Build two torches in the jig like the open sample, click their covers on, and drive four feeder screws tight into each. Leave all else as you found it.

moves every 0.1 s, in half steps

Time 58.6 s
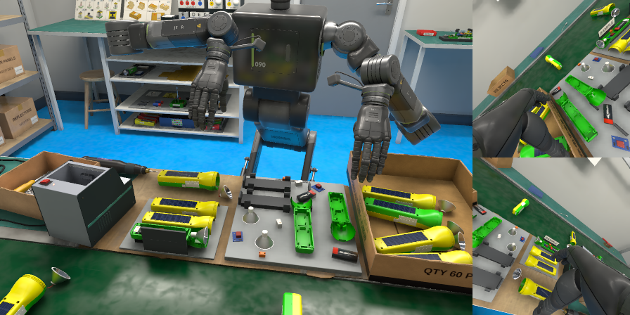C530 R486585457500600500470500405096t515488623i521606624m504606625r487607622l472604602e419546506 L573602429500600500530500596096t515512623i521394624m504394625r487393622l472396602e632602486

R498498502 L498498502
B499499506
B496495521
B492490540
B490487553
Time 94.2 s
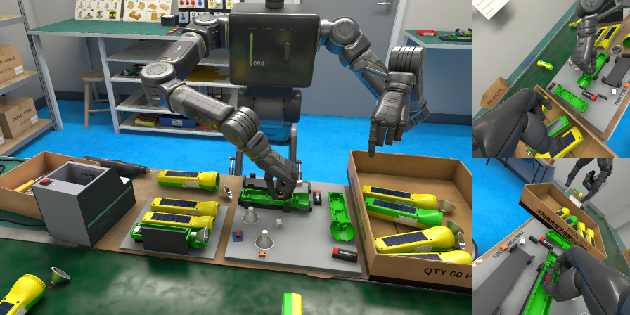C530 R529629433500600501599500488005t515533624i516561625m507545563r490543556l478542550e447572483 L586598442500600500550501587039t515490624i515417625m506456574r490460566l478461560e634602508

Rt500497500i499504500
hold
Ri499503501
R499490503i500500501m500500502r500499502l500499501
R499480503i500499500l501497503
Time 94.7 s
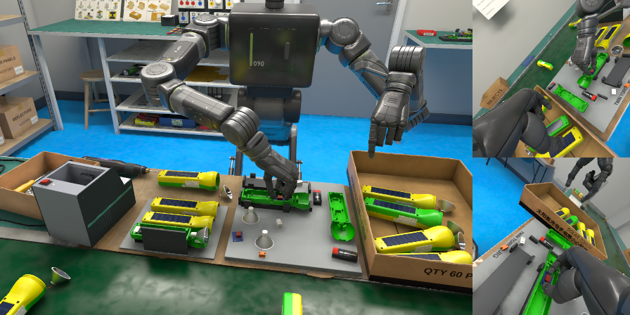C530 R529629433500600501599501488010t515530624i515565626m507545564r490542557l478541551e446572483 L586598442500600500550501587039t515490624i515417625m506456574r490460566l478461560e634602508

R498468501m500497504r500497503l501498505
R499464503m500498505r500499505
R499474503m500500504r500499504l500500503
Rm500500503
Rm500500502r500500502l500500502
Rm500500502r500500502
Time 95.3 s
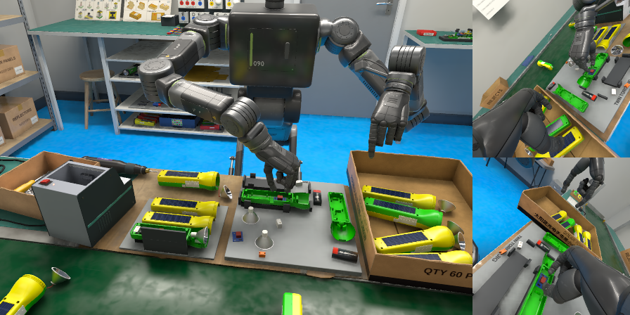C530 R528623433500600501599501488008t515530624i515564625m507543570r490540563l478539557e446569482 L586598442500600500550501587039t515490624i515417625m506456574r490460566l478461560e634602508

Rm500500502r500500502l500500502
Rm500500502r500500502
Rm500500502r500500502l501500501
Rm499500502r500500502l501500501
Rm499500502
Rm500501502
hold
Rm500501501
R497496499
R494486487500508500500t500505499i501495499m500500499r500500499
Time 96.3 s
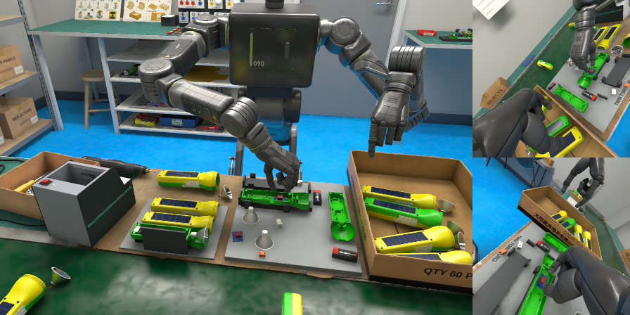C530 R528623433500600501599501488009t515530624i515564625m506544574r490540566l479539559e446569482 L586598442500600500550501587039t515490624i515417625m506456574r490460566l478461560e634602508

R488476470500520500500t499501500i500498500m499500500r499500500e500478496
R478478435498546501500t500504499i500496499m500500499e502472495
R469486406497572499500t500499500i500501500m500500501e506472493
R465494397497588499500e515472489
R465496397497594499500t500498501r501500500
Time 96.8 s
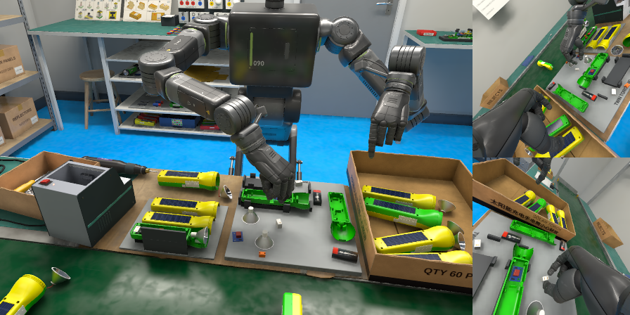C530 R523620415500600501584501446005t515532624i516562625m506543574r489540566l479539559e447563481 L586598442500600500550501587039t515490624i515417625m506456574r490460566l478461560e634602508

R466498399498596501500
R469502400498596501500
R471516405496586502500
R474530417496572500500
R482540447498548501500
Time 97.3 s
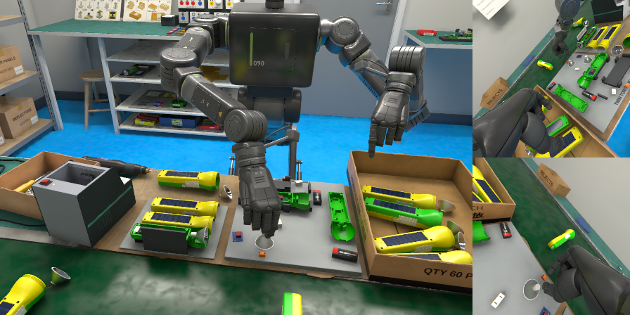C530 R516623390500600500523500403007t515531625i516562625m506544575r490540566l479539559e463561477 L587598442500600500550501587039t515490624i515417625m506456574r490460566l478461560e634602508

R489542476498528501500
R494528496
R496510502
hold
hold
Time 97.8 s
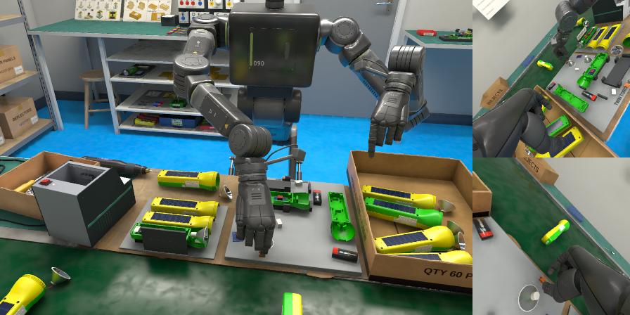C530 R514629387500600500511500401007t515531625i516562625m506544575r490540566l479539559e469565477 L586598442500600499550501587039t515490624i515417625m506456574r490460566l478461560e634602508

hold
hold
R499498503
hold
R500498504
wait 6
R496500502500502500500
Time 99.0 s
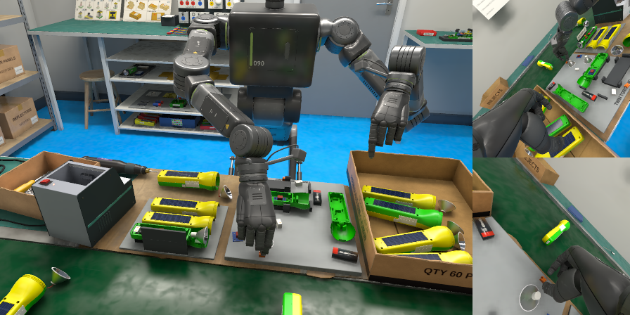C530 R514629387500600500511500401007t515531625i516562625m506544575r490540566l479539559e469565477 L586598442500600500550501587039t515490624i515417625m506456574r490460566l478461560e634602508

R496504500500504500500
R496508500500506500500
R498508501
R498510501
R499508503
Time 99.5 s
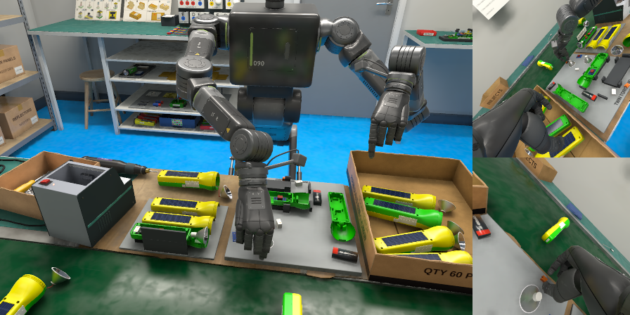C530 R514632387500600500508500400007t515531625i516562625m506544575r490540566l479539559e471566477 L586598442500600500550501587039t515490624i515417625m506456574r490460566l478461560e634602508

R499506503
R499504503
R499506503
R499504503
R497502504
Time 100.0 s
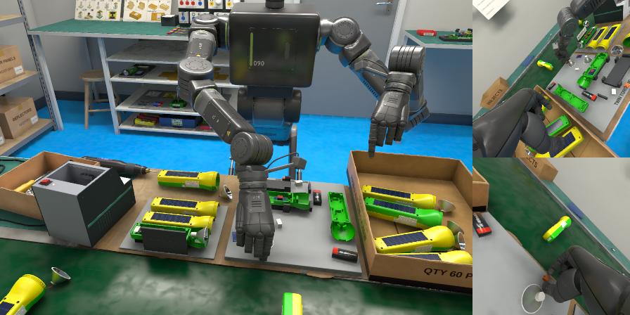C530 R514634387500600500508500400007t515531625i516562625m506544575r490540566l479539559e472567477 L586598442500600499550501587039t515490624i515417625m506456574r490460566l478461560e634602508

R499498503
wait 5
R496498502t500503500
Rt500506500i500497501
hold
R496498502500502500500t500507499i500495500
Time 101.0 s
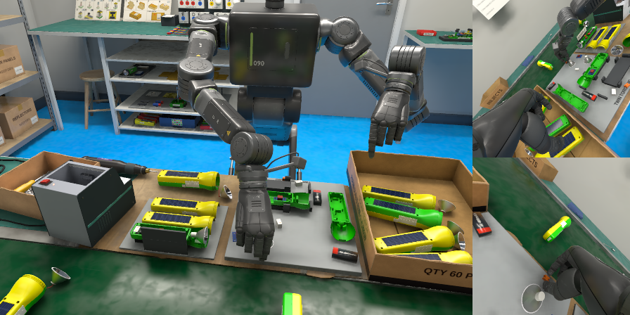C530 R514633387500600500508500400002t515535625i516560626m506543575r490540566l479539559e472567477 L586598442500600499550501587039t515490624i515417625m506456574r490460566l478461560e634602508

Rt500506500i501493500
R499498503t500506500i501494500
R499498503t500503499i500497499m500500499
Ri500497498m500500498r500500498l500500499
Rm500500497l500500498
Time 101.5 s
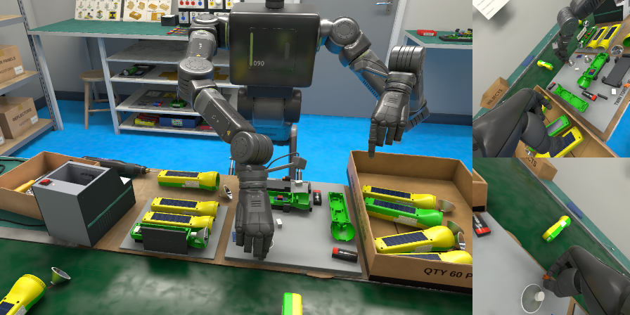C530 R514633387500600500507500400000t515537625i516558626m506544574r490540566l479539559e472567477 L586598442500600500550501587039t515490624i515417625m506456574r490460566l478461560e634602508

Rr500500498
hold
hold
R499476503
R501452506
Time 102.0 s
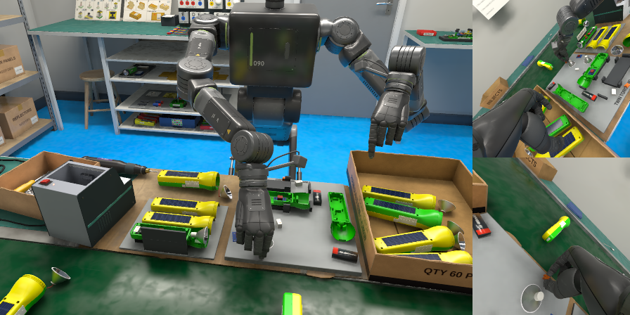C530 R514631387500600500507500400000t515537625i516557626m506544572r491540564l479539557e471567477 L586598442500600500550501587039t515490624i515417625m506456574r490460566l478461560e634602508

R505424529501500506500
R512416558501502513500
R519434588501504517500e453440500
R523464611503504521500e467452500
R526488622504504522500e483466501
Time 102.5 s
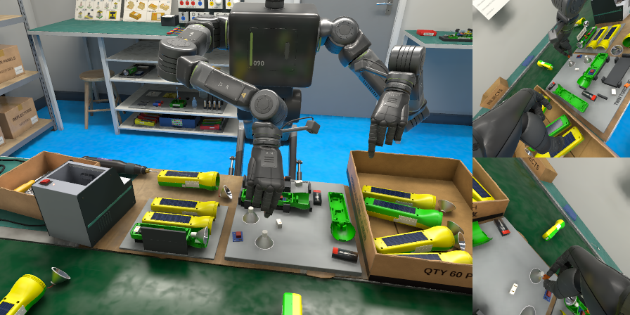C530 R518617406487599501505502400000t515537625i516557626m506544572r491540564l479539557e460554477 L586598442500600500550501587039t515490624i515417625m506456574r490460566l478461560e634602508

R526500621504504522500e497480499
R523510611504504518500e508488498
R518524595504502514500e514500498
R513534560502502508500
R505542531
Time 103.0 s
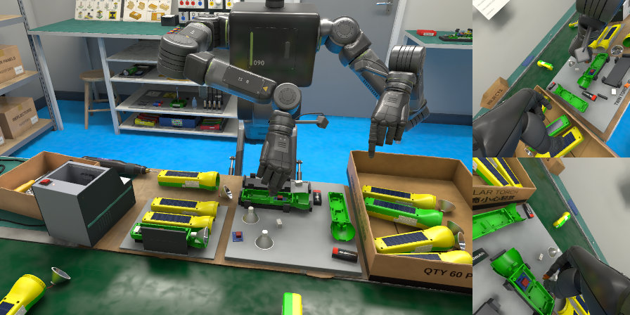C530 R522622428475597502502503400000t515537625i516557626m506544572r491540564l479539557e461552477 L586598442500600499550501587039t515490624i515417625m506456574r490460566l478461560e634602508

R500530509
R498508501503500501500
hold
R499498503
hold
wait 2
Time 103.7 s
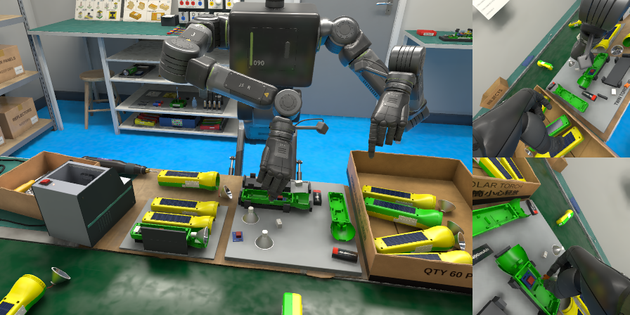C530 R522625428474597504502505400000t515537625i516557626m506544572r491540564l479539557e462554477 L586598442500600500550501587039t515490624i515417625m506456574r490460566l478461560e634602508

hold
hold
R500498504491524500500
R501498506486544498500
R503498505488536499500
hold
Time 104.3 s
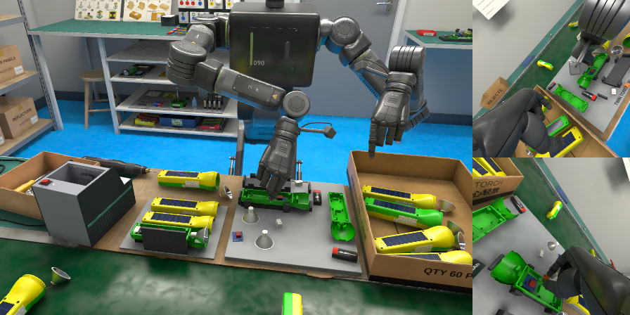C530 R523625429476597503481498402000t515537625i516557626m506544572r491540564l479539557e466556476 L587598442500600500550501587039t515490624i515417625m506456574r490460566l478461560e634602508

hold
hold
hold
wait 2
Rt501503499i500498499m500500499r499501499l500500499
hold
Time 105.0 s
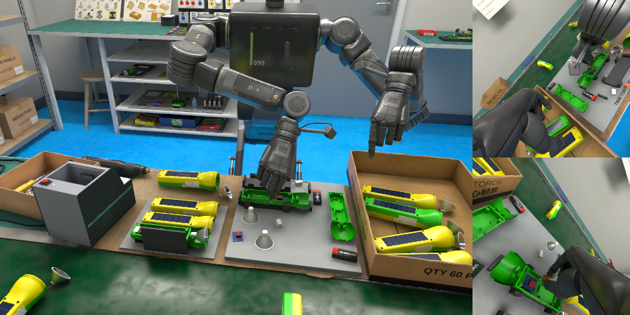C530 R523625428475597503481498402000t515537625i516557626m506544572r490540563l479539557e466556476 L586598442500600499550501587039t515490624i515417625m506456574r490460566l478461560e634602508

hold
hold
hold
R497500504499504498500
R497502504497508499500
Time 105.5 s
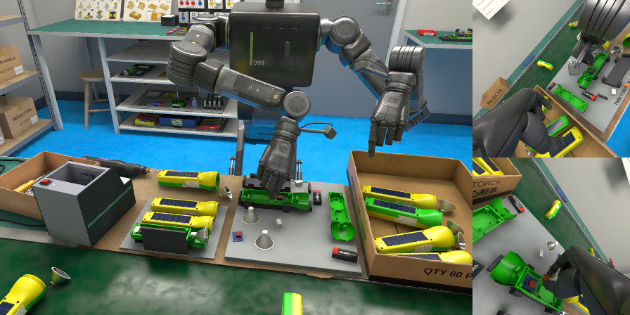C530 R523625429476597503479498402000t515537625i516558626m506544571r490541563l478539557e466556476 L586598442500600500550501587039t515490624i515417625m506456574r490460566l478461560e634602508

R499504503
R499506503
R501504502500500496500
R501500502500500491500e489498501
R495498503498500477500
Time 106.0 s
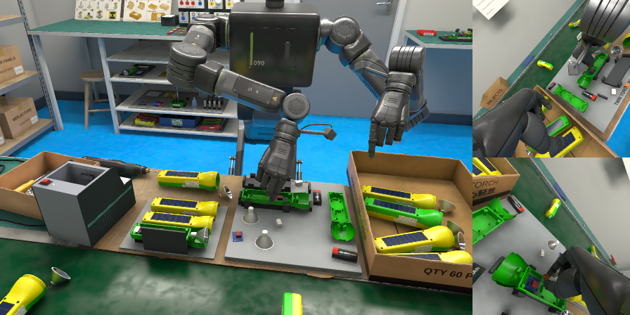C530 R523626429480598503477498403000t515537625i516558626m506544571r490541563l478539557e466557476 L586598442500600500550501587039t515490624i515417625m506456574r490460566l478461560e634602508

R488500503495500467500
R486504504495500467500
R491506504497500475500
R496508502498500486500
R499508503
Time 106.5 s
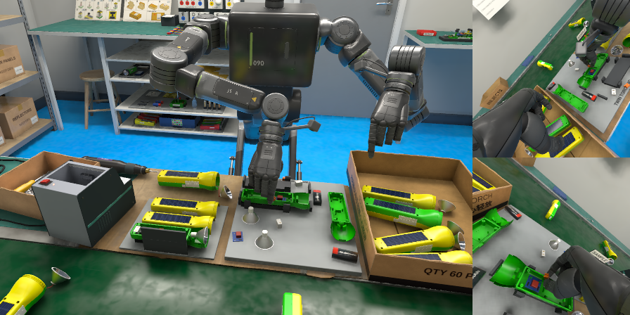C530 R522628429502600500477500403000t515537625i516558625m506544571r490541563l478539557e454561478 L586598442500600499550501587039t515490624i515417625m506456574r490460566l478461560e634602508

hold
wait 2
Rt500501500i500499500
Rt499500500i500499500
Rt500499500i500501500
Rt500498500i500502500
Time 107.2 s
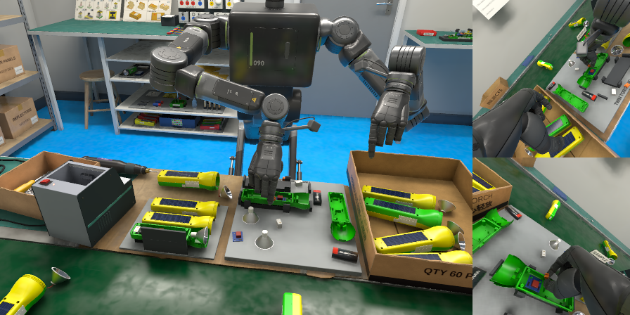C530 R522628429502600499477500403000t515537625i516558626m506544571r490541563l478539557e454561479 L586598442500600500550501587039t515490624i515417625m506456574r490460566l478461560e634602508

Rt500497500i499503500
hold
R498500501t500496500
Ri500500499
R499496503t500496501
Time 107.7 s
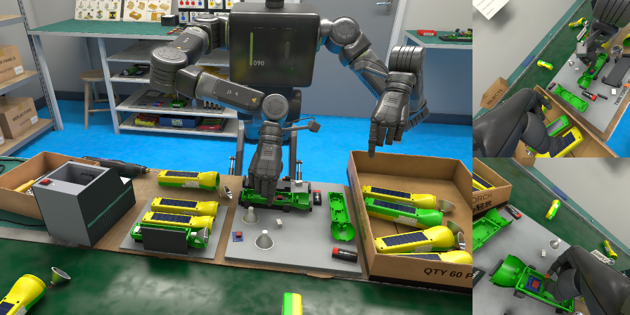C530 R522628429501600500477500403002t515535624i515561625m506544571r490541563l478539557e454561479 L586598442500600500550501587039t515490624i515417625m506456574r490460566l478461560e634602508

R499488503t500496501
R498476501i500501501e499482498
R498464501t500499500m500500501r500500501l500500501e496474497
R498468501t500501500m500500502r500500502l500500502
R499482503
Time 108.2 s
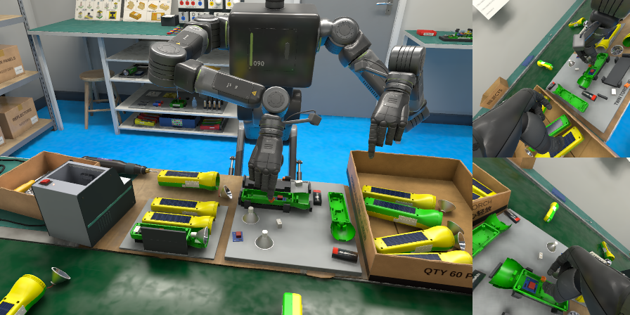C530 R522623429501600500477500403006t515532625i516561626m506544572r490541564l478539558e453557478 L586598442500600500550501587039t515490624i515417625m506456574r490460566l478461560e634602508

Rm500500502r500500502
Rl501500501
Rr500499501
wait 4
R496494502496494491500t500498500i500502500 L506488504
R493492503492488479500 L521480508
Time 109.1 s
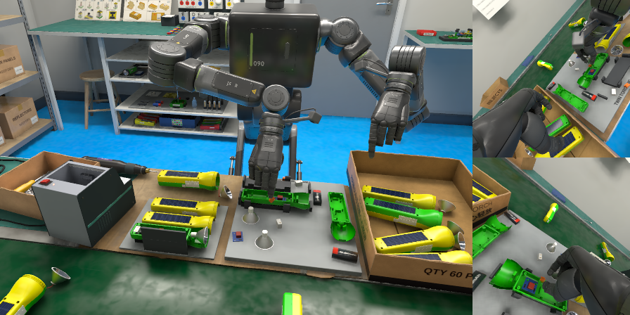C530 R522622429503600499478499402005t515532625i516561626m506544574r490540566l479539559e452557478 L587598442500600500550500587039t515490624i515417625m506456574r490460566l478461560e635602508

R487496501486482460500 L551478514
R486500502482476447500 L571484520
R488506503485478454500 L568488517
R493508503493486470500 L548490513
R498506501496494486500e482510513 L525494506
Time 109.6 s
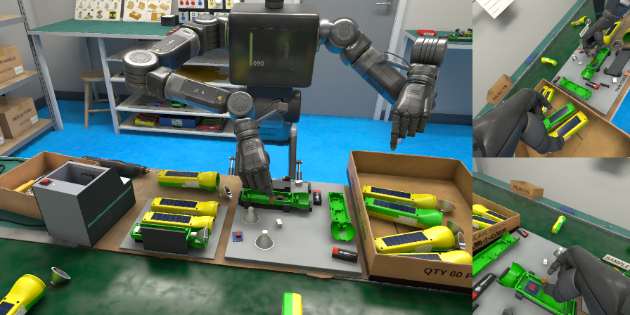C530 R521623429537593492493494400008t515531625i516563626m506544574r490540566l479539559e433566487 L601594446500600499550501587039t515490624i515417625m506456574r490460566l478461560e642599515

R498502501
hold
hold
hold
hold
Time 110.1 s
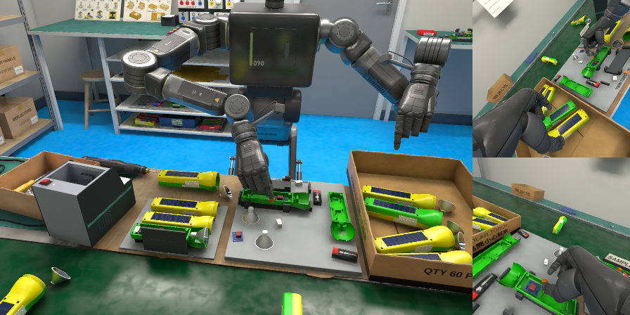C530 R521623429539592491494493400008t515531625i516563626m506544574r490540566l479539559e432566488 L602594446500600500550501587039t515490624i515417625m506456574r490460566l478461560e642598515

R498510501
R499520503500498500500
R499522503
R498514501
R498508501
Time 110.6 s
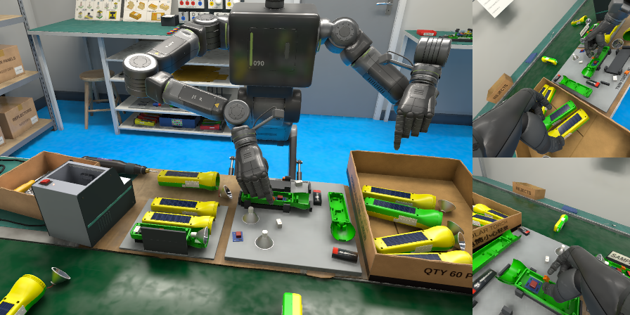C530 R521628429539592491495493400008t515531625i516563626m506544574r490540566l479539559e433568488 L602594446500600500550501587039t515490624i515417625m506456574r490460566l478461560e642598515

hold
hold
Rt500506500i500494500
hold
Rt500506500i501493500
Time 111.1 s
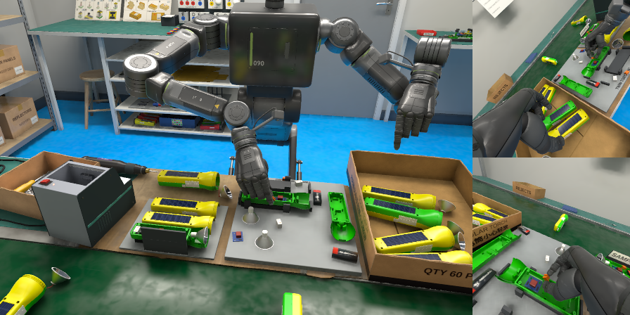C530 R521628429539592491495493400002t515535625i516559626m506544574r490540566l479539559e433568488 L602594446500600499550501587039t515490624i515417625m506456574r490460566l478461560e642598515

Rt500506500i501493500
Rt500502499i501497499
Rt500503498i500496498m500500499r500500499l500500499
Rm500500498r500501498
Rl500500498
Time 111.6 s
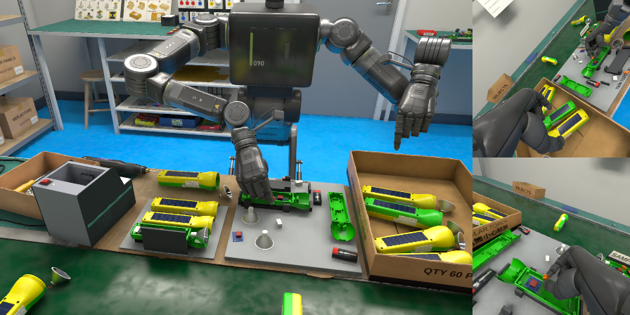C530 R521628429539592491495493400000t515536624i516556626m506544573r490540565l479539559e433569488 L602594446500600500550501587039t515490624i515417625m506456574r490460566l478461560e642598515

R499498503500500500500m500500498r500500498
hold
hold
R501486502501500506500
R501476502502502514500
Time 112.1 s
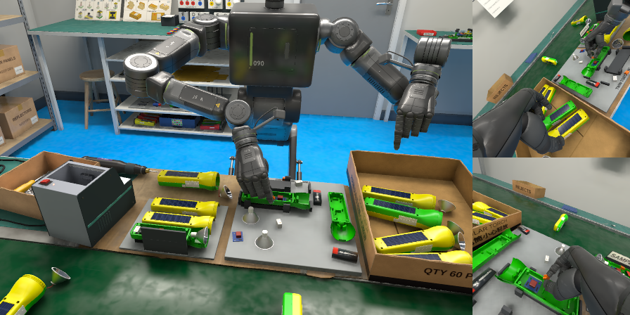C530 R521627429536593492495493400000t515536624i516556626m506544571r490540563l478539557e433568488 L602594446500600500550501587039t515490624i515417625m506456574r490460566l478461560e642598515

R506472499507506534500
R511478499512510554500e590440451
R515482499514512567500e621436448
R515488499514512567500e628450458
R512500501511510548500
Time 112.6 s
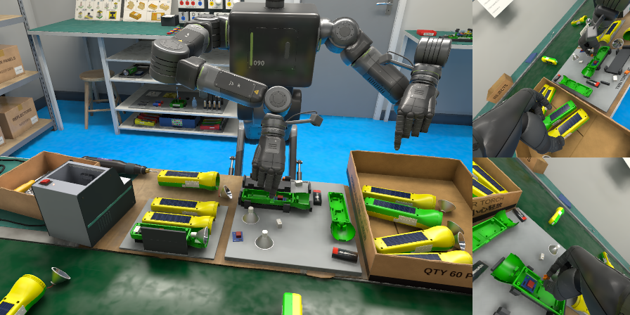C530 R523623429489599501488499401000t515536624i516556626m506544571r490540563l478539557e455555478 L602594446500600500550500587039t515490624i515417625m506456574r490460566l478461560e642598515

R505510502506506528500
R499510503
hold
hold
hold
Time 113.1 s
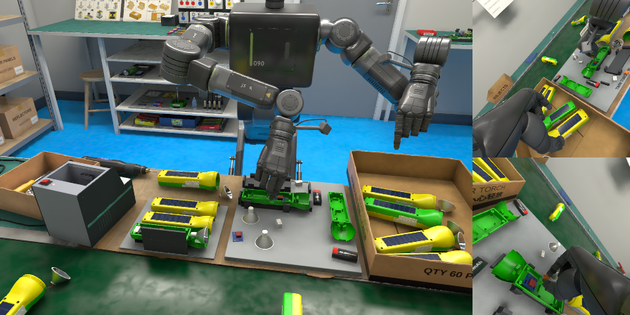C530 R523625429481598503486500401000t515536624i516556626m506544571r490540563l478539557e462555476 L602594446500600499550501587039t515490624i515417625m506456574r490460566l478461560e642598515

hold
hold
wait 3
R498500501500502504500
R499500498501506511500
R499502498500508513500
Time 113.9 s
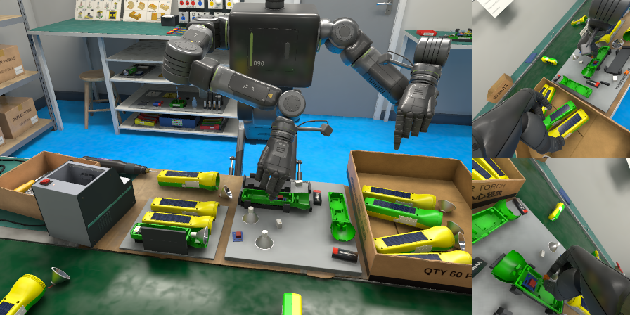C530 R523625428478598503484500401000t515536624i516556626m506544571r490540563l478539557e465555476 L602594446500600500550501587039t515490624i515417625m506456574r490460566l478461560e642598515

R498502501
R498504501
R496506502
R496506502501500502500
R496502502500500504500
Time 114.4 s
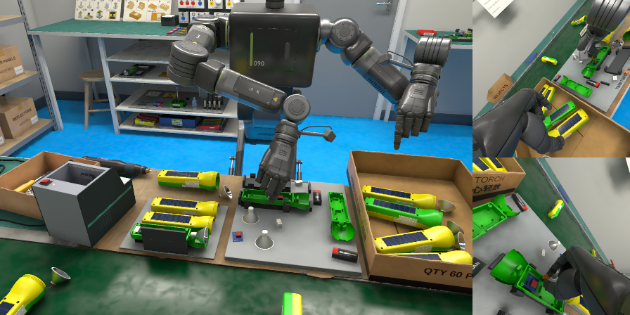C530 R523627428475597504482499402000t515536624i516556626m506544571r490540563l478539557e467556476 L602594446500600500550501587039t515490624i515417625m506456574r490460566l478461560e642598515

R501498502501500515500
R504500500503500530500e555512501
R509502500505500535500e565524503
R507508501505500529500e555530505
R504508503502500519500e536524505
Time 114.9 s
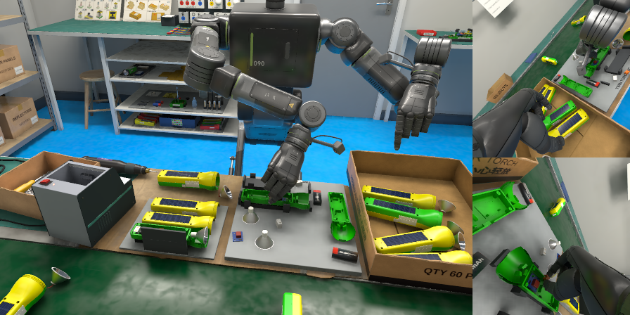C530 R523628428454589507482498402000t515536624i516556626m506544571r490540563l478539557e478560476 L602594446500600500550501587039t515490624i515417625m506456574r490460566l478461560e642598515

R501506502e518520505
R499504503e504516503
R498502501
hold
hold
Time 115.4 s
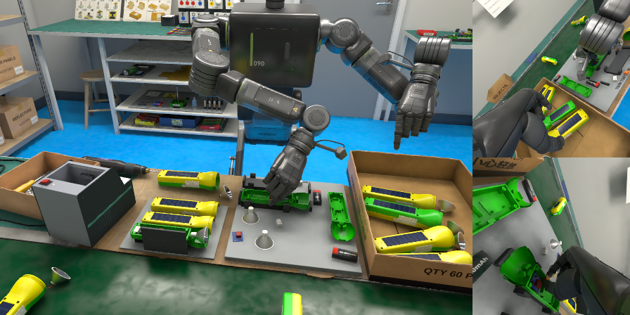C530 R523629428451587507482498402000t515536624i516556626m506544571r490540563l478539557e480563477 L602594446500600499550501587039t515490624i515417625m506456574r490460566l478461560e642598515

Rt501502500i500498500
Rt501500500i500501500
Rt500499500
Rt500498500i500501500
R497500504t500497500i499502500
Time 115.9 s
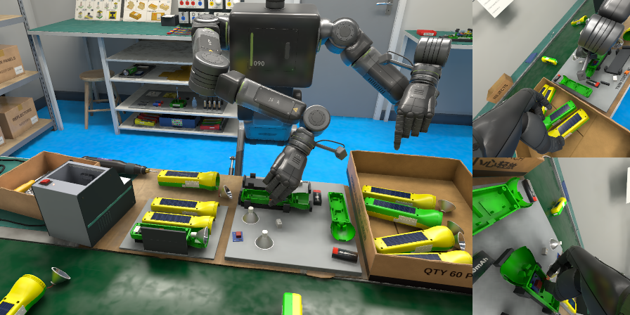C530 R523629428451587507482498402001t514535624i516558626m506544571r490540563l478539557e480563477 L602594446500600500550501587039t515490624i515417625m506456574r490460566l478461560e642598515

Ri500502500
Rt501496500
hold
R496494502
R496486502t500496501
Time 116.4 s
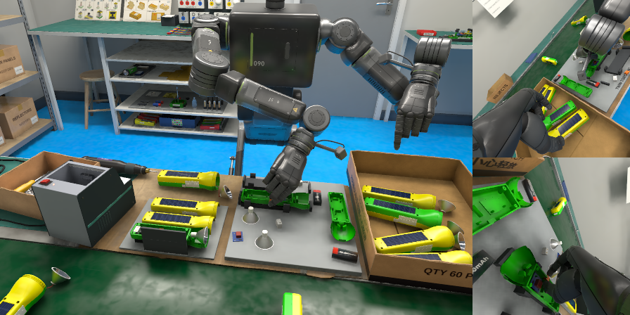C530 R523629428451587507482498402004t515533624i516559626m506544571r490540563l478539557e480563477 L602594446500600499550501587039t515490624i515417625m506456574r490460566l478461560e642598515

R498476501t500498501i500501500e494504501
R499466503t500501501i500502500m500500502r500500501l500500501e492510502
R499470503r500500502l500500502e494510501
Rt500502500m500500502r500500502
Rr500500502
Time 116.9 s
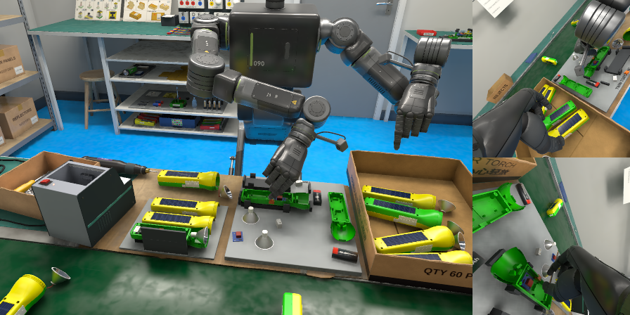C530 R523623428451587507482498402005t515532625i516561626m506544573r490540565l478539559e478564477 L602594446500600500550501587039t515490624i515417625m506456574r490460566l478461560e642598515

Rm500500501l501500501
hold
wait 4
R486486507499498498500e480502500 Lt500501500i500499500
R468474513500496496500e453498500 L496498502
R435466522500490491500e405488500 L480504500500498500500i500499500
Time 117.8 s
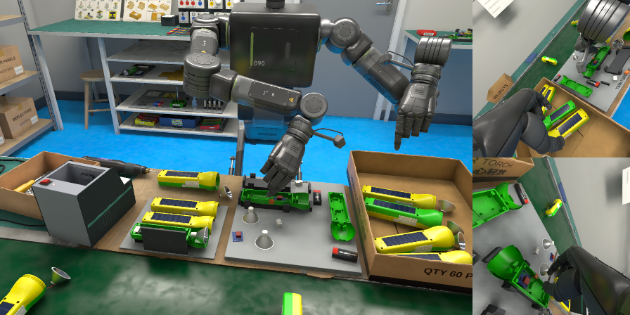C530 R521621429452588506484498401005t515533625i516561626m506544574r490540566l479539560e474564477 L602594446500600499550501587039t515491624i515416625m506456574r490460566l478461560e642598515

R405464533499484485500e363482509 L461516496500494500500
R388464539499480478500e338482527 L430538493500488500500
R387464542500478476500e332480548 L407556490499480498500
R388464544502474475500e335484568 L394566490499474498500
R389464541503472474500e338494592 L393568488500472500500
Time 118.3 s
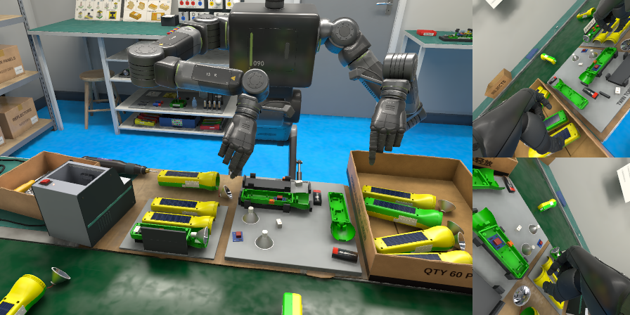C530 R496613438468595498501498400005t515533625i516561626m506544574r490540566l479539560e434559486 L584605443500600500538500593040t515491624i515416625m506456574r490460566l478461560e633606511

R388462539505472473500 L392568487498472501500
R388464539505474473500 L395566487498472501500
R387464542505474473500 L402562489498476501500
R391466540507476477500 L418556490500482500500
R397468535506480480500 L441550492499488498500
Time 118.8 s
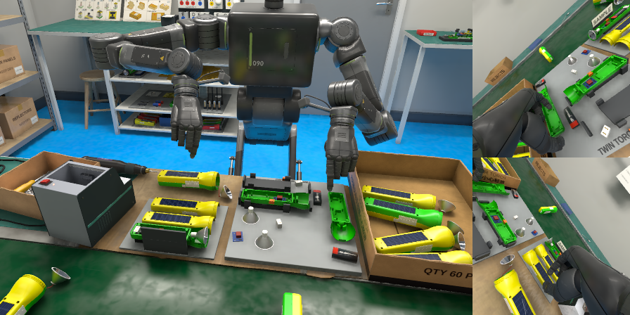C530 R468604448491600497525500403005t515533625i516561626m506544574r490540566l479539560e401557518 L559622440500600500517500599040t515491624i515416625m506456574r490460566l478461560e613616507

R412470530506484484500 L465540496
R432476525504488489500 L487524500498498501500
R451480518504492494500
R474490510
hold
